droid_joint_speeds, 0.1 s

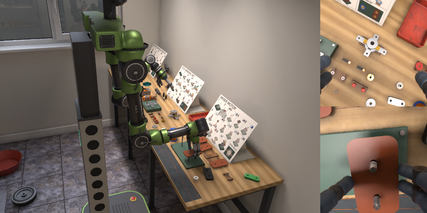R joints 3 -1 100 41 -99 92, 455 -159 77, 1 0 -100, 1 -100 0, 53, tips 0 -33 145, 12 37 146, -12 37 146. L joints 31 0 131 47 -105 98, 477 366 281, 41 13 -90, 41 -91 6, 108, tips 0 63 145, 12 -62 147, -12 -62 147. Torso joints 696. Base. Camera -198 -1322 1074, 31 83 -47, 94 -34 3

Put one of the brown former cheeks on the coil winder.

[-0.01, 0.02, -0.28, -0.02, 0.21, -0.16, 0.69, 0.000, 0.000, 0.000, 0.000, 0.000, 0.000, 0.000, 0.000, 0.000, 0.00, 0.00, 0.00, 0.00, 0.00, 0.00, 0.15, 0.000, 0.000, 0.000, 0.000, 0.000, 0.000, 0.000, 0.000, 0.000, 0.000, 0.000, 0.000, 0.00]
